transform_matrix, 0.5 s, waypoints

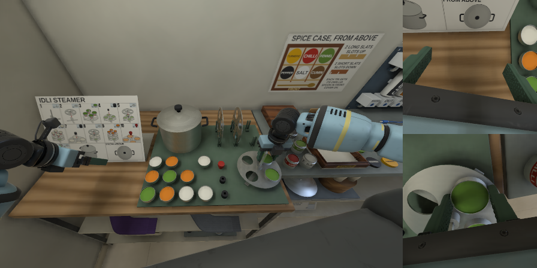R 467 -371 58, 0 0 -100, -19 -98 0, 54. L 530 304 163, 46 -22 -86, -43 -90 0, 110. Base. Head -12 45. Camera 164 -17 573, 69 -15 -71, -21 -98 0
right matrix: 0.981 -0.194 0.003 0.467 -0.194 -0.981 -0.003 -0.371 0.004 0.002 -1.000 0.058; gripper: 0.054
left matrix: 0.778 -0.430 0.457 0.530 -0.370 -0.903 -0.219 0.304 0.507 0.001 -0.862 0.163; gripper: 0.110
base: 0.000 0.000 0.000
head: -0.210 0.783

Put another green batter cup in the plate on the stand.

right matrix: 0.981 -0.194 0.004 0.467 -0.194 -0.981 -0.003 -0.370 0.005 0.002 -1.000 0.057; gripper: 0.070
left matrix: 0.778 -0.430 0.458 0.531 -0.370 -0.903 -0.219 0.303 0.508 0.001 -0.862 0.163
